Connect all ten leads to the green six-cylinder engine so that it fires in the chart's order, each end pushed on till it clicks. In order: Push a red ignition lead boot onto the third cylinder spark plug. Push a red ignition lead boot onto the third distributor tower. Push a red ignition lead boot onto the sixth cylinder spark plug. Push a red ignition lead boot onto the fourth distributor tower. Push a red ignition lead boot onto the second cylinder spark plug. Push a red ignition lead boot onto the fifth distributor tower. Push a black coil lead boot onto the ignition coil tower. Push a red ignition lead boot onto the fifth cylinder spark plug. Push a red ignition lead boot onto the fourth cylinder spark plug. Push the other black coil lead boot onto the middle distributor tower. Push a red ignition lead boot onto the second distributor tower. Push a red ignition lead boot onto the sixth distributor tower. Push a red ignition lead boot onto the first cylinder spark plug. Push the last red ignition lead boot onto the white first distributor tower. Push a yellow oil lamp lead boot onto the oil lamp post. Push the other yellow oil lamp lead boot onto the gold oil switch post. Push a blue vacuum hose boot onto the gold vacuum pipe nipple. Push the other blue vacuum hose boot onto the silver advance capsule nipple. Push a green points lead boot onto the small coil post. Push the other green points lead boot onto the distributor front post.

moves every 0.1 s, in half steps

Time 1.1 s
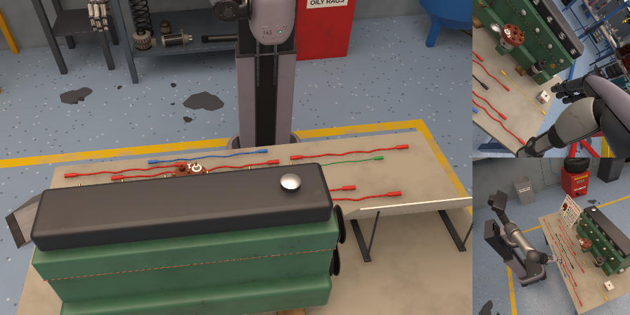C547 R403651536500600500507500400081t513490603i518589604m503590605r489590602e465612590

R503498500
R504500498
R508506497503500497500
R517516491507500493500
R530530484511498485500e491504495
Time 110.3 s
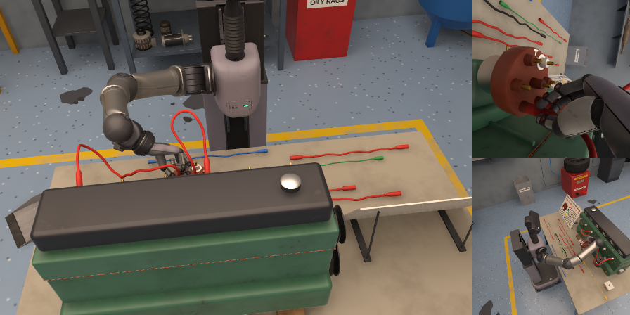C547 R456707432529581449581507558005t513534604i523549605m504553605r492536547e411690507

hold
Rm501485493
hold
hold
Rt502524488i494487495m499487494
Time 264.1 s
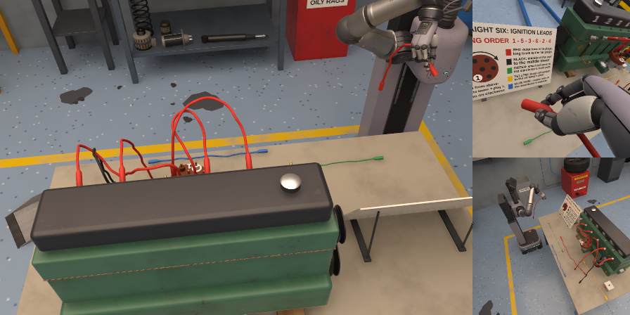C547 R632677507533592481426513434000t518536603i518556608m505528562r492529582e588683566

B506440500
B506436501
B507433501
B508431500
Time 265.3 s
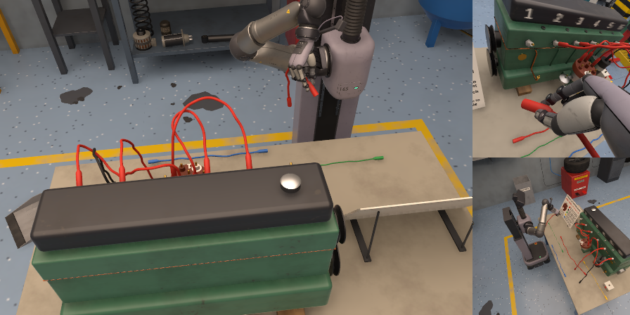C547 R542677488533592481426513434000t518536603i518556608m505528562r492529582e502683547

B508422501
B508423501
B508424501
B508426500
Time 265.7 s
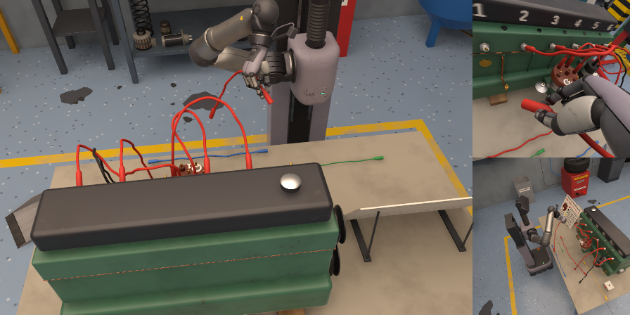C547 R514677482533592481426513434000t518536603i518556608m505528562r492529582e471683540

B508428500
B508430500
B507433501
B507437501
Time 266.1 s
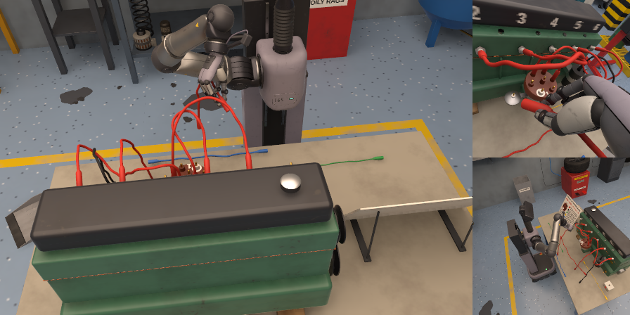C547 R483678475534592481426513434000t518536603i518556608m505528562r492529582e442683534

B506440500
B506443500
B505447500
B505451501
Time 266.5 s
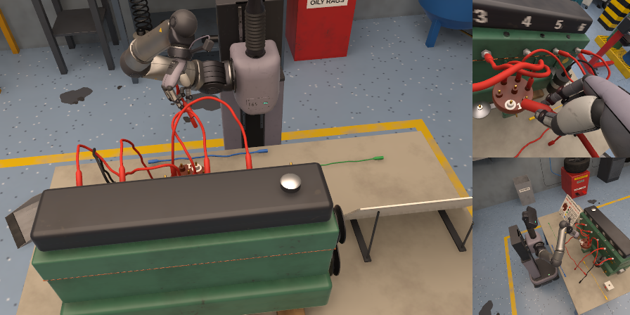C547 R460678470534592481426513434000t518536603i518556608m505528562r492529582e419683529

B505456500
B505461500
B504466500
B503470501
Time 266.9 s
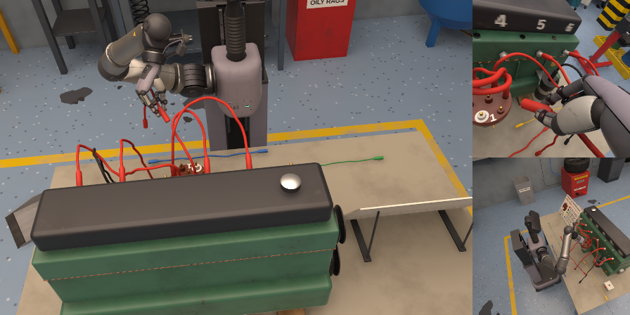C547 R445678467534592481426513434000t518536603i518556608m505528562r492529582e403682525

B502475500
B502481500
B502487500
B501492500
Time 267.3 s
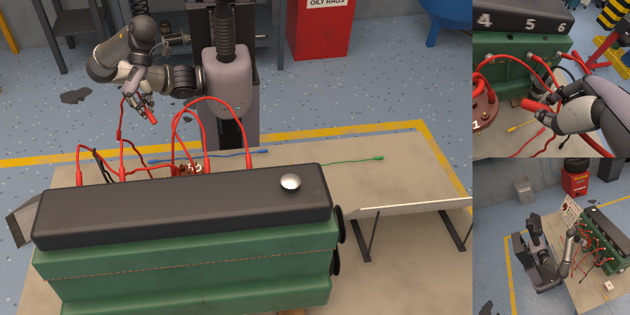C547 R438677465534592481426513434000t518536603i518556608m505528562r492529581e394682523

hold
hold
hold
hold
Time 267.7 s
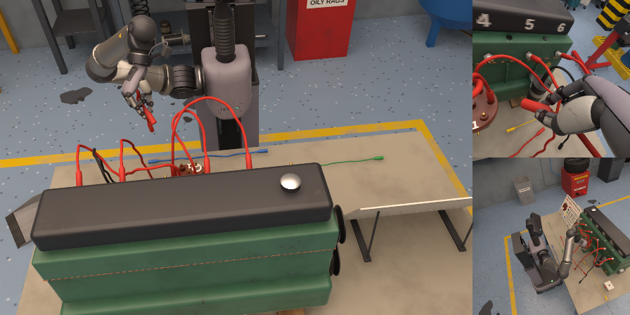C547 R438677465533592481426513434000t518536603i518556608m505528562r492529581e393683523

R500498500
hold
hold
hold
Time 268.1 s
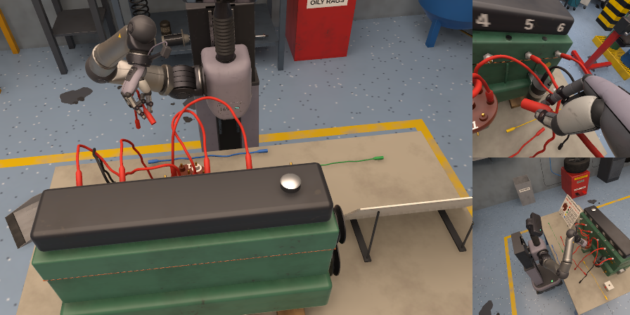C547 R437677465534592481426513434000t518536603i518556608m505528562r492529582e393683523

hold
R517492467499512510500
R531486433498524520500e558446472
R545482403497534527500e590422463
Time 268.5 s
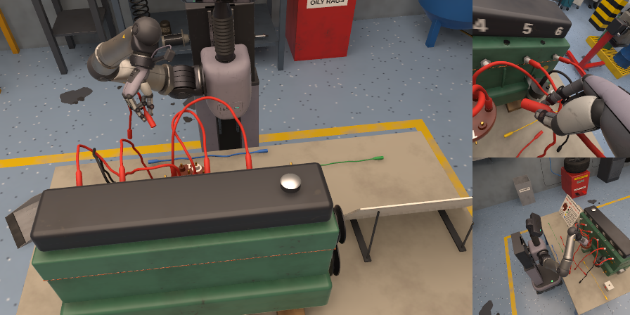C547 R439676460527594479422509439000t518536603i518556608m505528562r492529582e397680522

R552478390494538530500e612414464
R550478389491540530500e627418464
R549476390489540530500e638434458
R549480393487540529500e647450458
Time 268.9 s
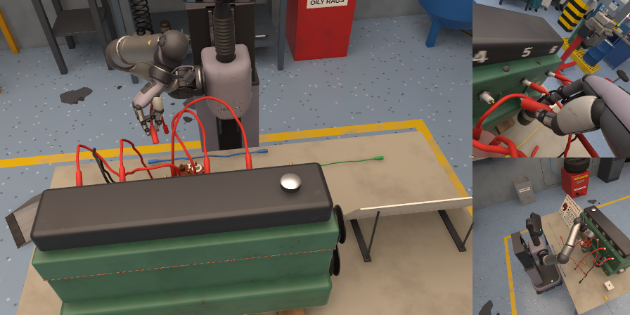C547 R446673442508596473410495456000t518536603i518556608m505528562r492529582e415667515

R545488400489536527500e647466458
R537508420488530522500e617482466
R527528446491522516500e575496477
R516550474
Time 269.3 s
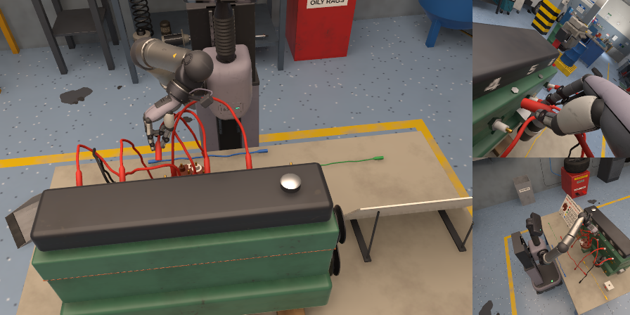C547 R451675430492594468406482471000t518536603i518556608m505528562r492529582e434663510

R507562495
R502562513
R500554524
R499542531
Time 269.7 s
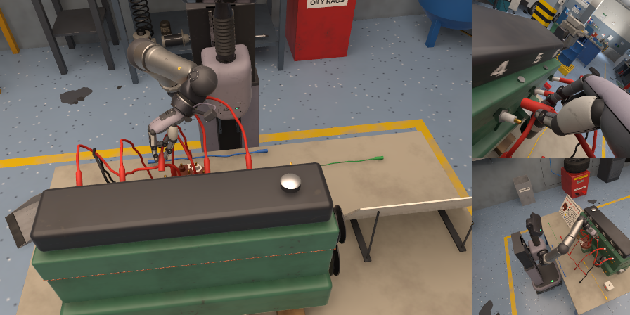C547 R451684431491594467406481473000t518536603i518556608m505528562r492529582e432664510

R499534534
R499526534
R500522530
R501514523
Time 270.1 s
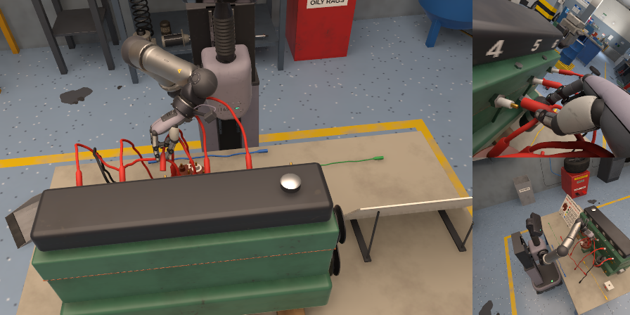C547 R451689436491594467406481473000t518536603i518557608m505528562r492529582e427663512

R501508514
hold
hold
hold
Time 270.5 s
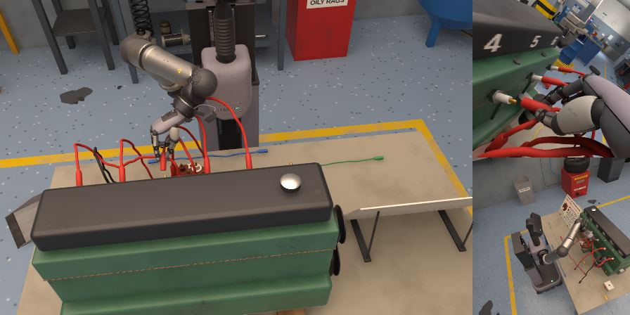C547 R450690437491594467406481473000t518537603i518557608m505528562r492529582e426663513

hold
hold
R503498503
hold
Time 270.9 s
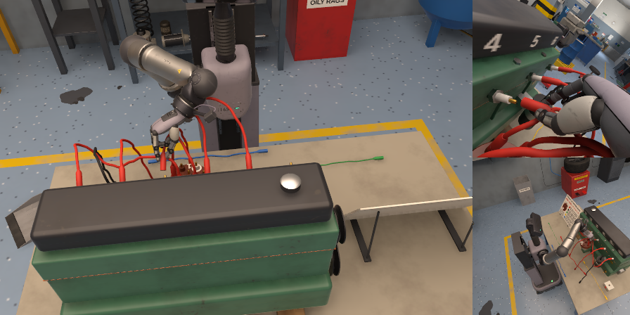C547 R450690437491594467406481473000t518537603i518557608m505528562r492529582e426663513

hold
hold
hold
hold
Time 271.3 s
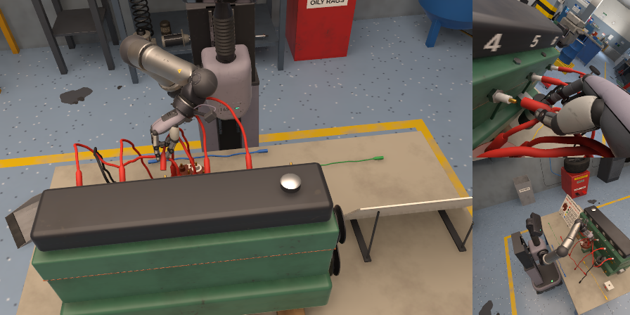C547 R450690437491594467406481473000t518537603i518557608m505528562r492529582e426663513

hold
hold
hold
hold
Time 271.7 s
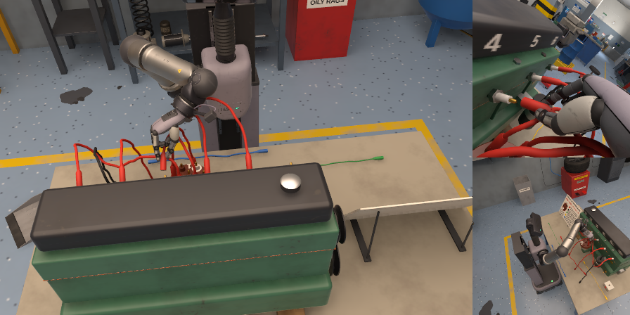C547 R450690437491594467406481473000t518537603i518557608m505528562r492529582e426663513

hold
hold
hold
hold
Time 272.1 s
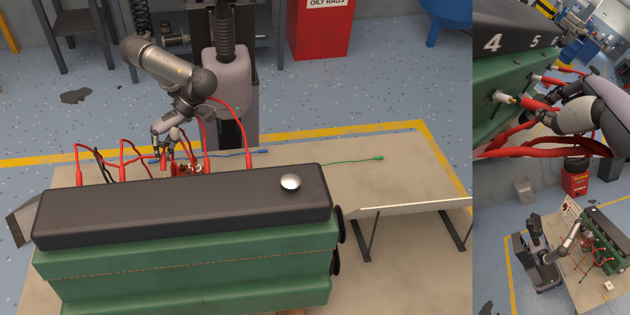C547 R450690437491594467406481473000t518537603i518557608m505528562r492529582e426663513

hold
hold
hold
hold
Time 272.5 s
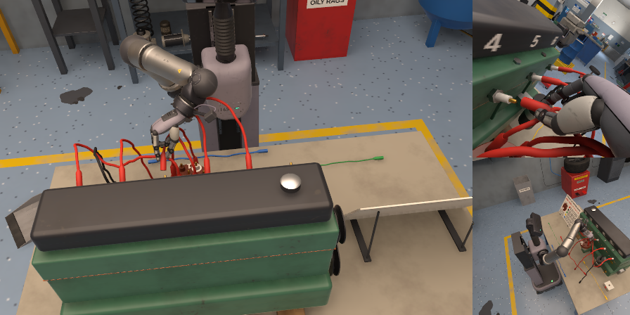C547 R450690437491594467406481473000t518537603i518557608m505528562r492529582e426663513

hold
hold
hold
hold
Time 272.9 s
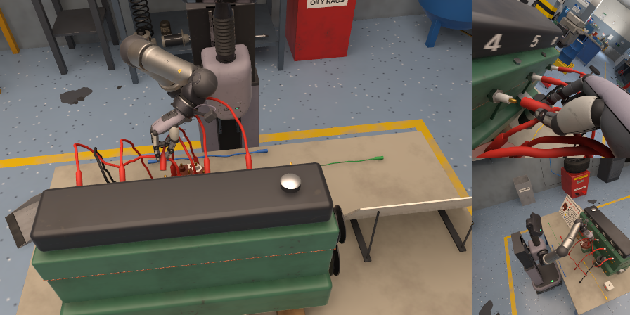C547 R450690437491594467406481473000t518537603i518557608m505528562r492529582e426663513

hold
hold
hold
hold
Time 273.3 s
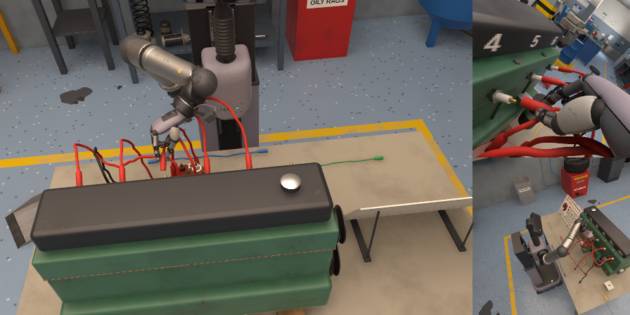C547 R450690437491594467406481473000t518537603i518557608m505528562r492529582e426663513

hold
hold
hold
R501502499503492494500
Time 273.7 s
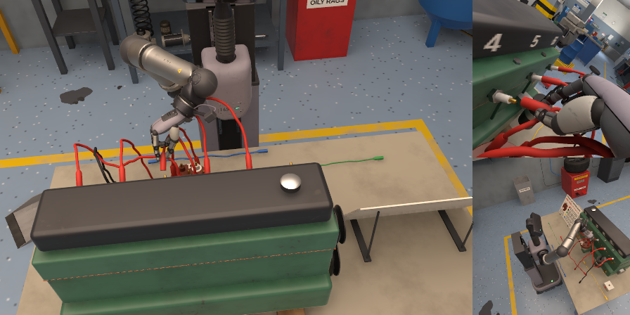C547 R450690437491594467406481473000t518537603i518557608m505528562r492529582e426663513

R503506494504486490500e474512496
R502508491504486490500
R502510489
R504510487
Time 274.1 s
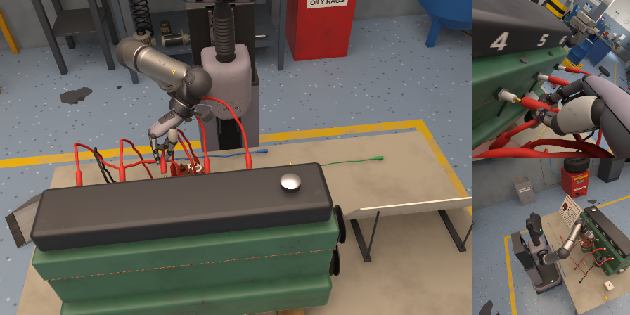C547 R450691435497595468407486466000t518537602i518558608m505528562r492529582e423665512

R505510488t502506498r500497495
R504510487
R504510487t502506498
R504512484
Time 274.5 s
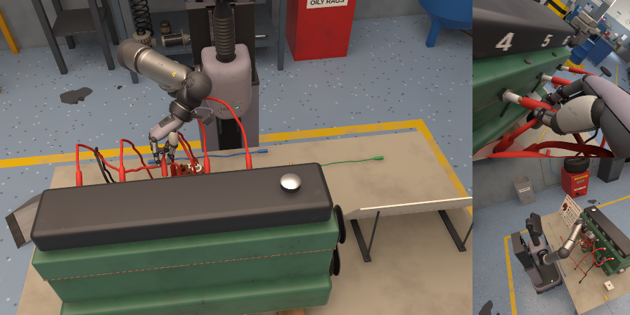C547 R451692434498595468407486466000t521536603i518558608m505528562r492530582e423665511

R502514483i500494499
R502514483t497508497i500495499
R501514482
R499516480t498509497r501497495
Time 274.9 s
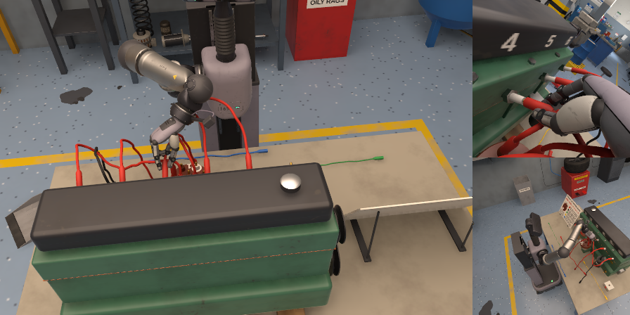C547 R451693432498595468407486466000t521535604i518558608m505528560r492529580e424666510

R499518477
R499520475t498509496
R500522473t498510496
Rt497509496r500498496
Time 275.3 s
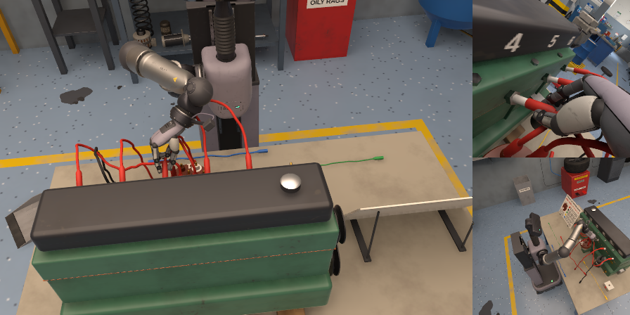C547 R451694431498595468407486466000t520534604i518558608m505528559r492527578e425666509

R501516482r500498496
hold
hold
hold
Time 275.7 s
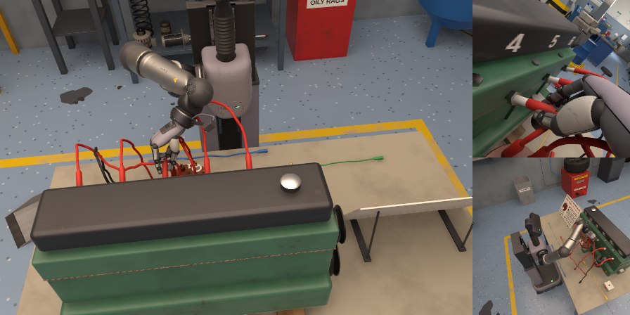C547 R451694431498595468407486466000t519534603i518558608m505528559r492527577e426666509

hold
R498510490
R497506494
R499504499
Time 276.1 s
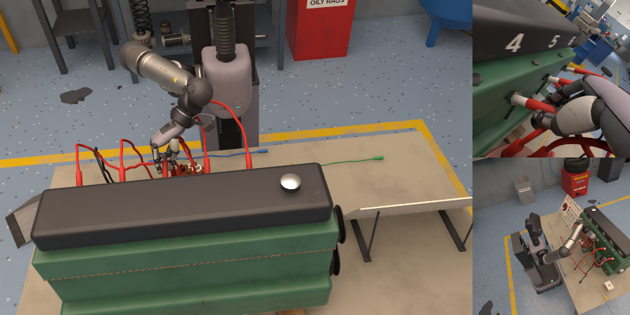C547 R451694431498595468407486466000t519534603i518558608m505528559r492527577e425666509

R497500503
R499496507
R499494510
R499492510500500500500
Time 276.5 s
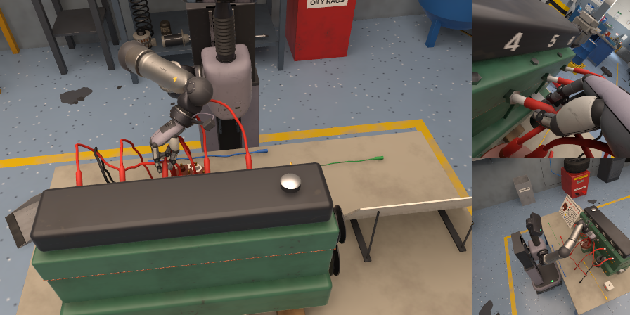C547 R451694431498595469407486466000t520534603i518558608m505528559r492528578e425666510

hold
hold
hold
Rt500493500i499504500r500503505
Rt502490500r499504505
